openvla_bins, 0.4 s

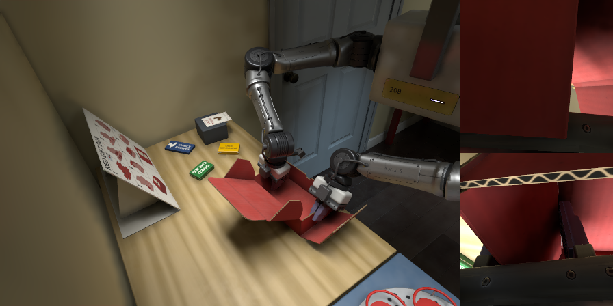R 138 92 935, -2 67 74, 59 61 -53, 46. L 247 178 784, -41 87 25, 58 47 -67, 2. Base. Camera 694, -10 -78 -62

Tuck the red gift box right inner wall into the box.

123 125 133 129 128 129 43 128 128 128 128 128 128 0 128 128 128
